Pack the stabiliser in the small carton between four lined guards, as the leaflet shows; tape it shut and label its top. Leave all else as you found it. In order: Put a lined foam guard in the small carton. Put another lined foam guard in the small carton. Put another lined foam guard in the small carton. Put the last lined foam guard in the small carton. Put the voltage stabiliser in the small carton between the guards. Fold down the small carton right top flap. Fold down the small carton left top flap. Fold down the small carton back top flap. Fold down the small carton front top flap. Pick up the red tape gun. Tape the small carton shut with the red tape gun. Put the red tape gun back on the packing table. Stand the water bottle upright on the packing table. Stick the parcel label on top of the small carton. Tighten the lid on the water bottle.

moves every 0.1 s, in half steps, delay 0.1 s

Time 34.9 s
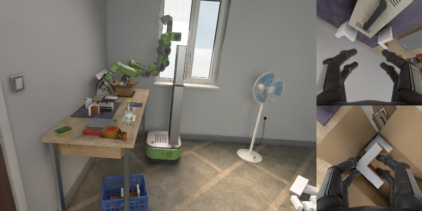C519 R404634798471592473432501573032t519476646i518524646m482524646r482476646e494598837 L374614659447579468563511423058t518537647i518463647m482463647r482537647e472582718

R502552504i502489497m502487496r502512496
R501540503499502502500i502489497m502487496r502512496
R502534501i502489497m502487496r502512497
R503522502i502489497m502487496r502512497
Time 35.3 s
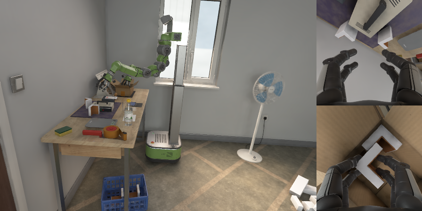C519 R404646799471592472432500573032t519476646i518524646m482524646r482476646e496601838 L374614659447579468563511423058t518537647i518463647m482463647r482537647e472582718

R503508502i502489497m502487496r502512497
Ri502489497m502487496r502512497
Ri502489497m502487496r502512497
Rt499506498i502490497m502489496r502510497
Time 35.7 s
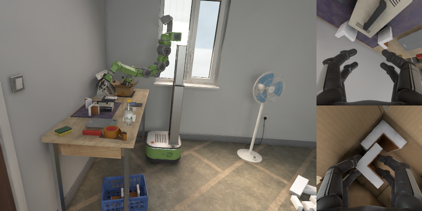C519 R404649799470591472432500574032t519476646i518524646m482524646r482476646e497602838 L374614659447579468563511423058t518537647i518463647m482463647r482537647e472582718

Rt500502499i501496499m501495499r501504499
Rt500499500i500501500m500501500r500499500
R503496502t500499500r500499500
R503494502t500498500i500502500m500502500r500498500
R503480502t500498500i500503500m500502500r500498500
R501462503t500497500i500504500m500503500r500497500
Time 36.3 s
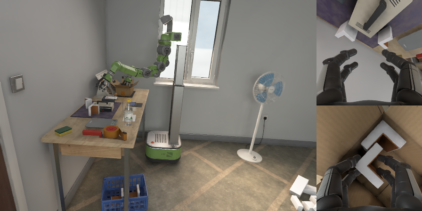C519 R404649799470591472433500574036t519473646i518526646m482526647r482474646e497602838 L374614659447579468563511423058t518537647i518463647m482463647r482537647e472582718

R497452508504500498500r500497500
R493450515506500494500m500502500
R482464529512500484500i500501500m500502500r500498500
R467482548520498472500t500499500i500501500e414464486
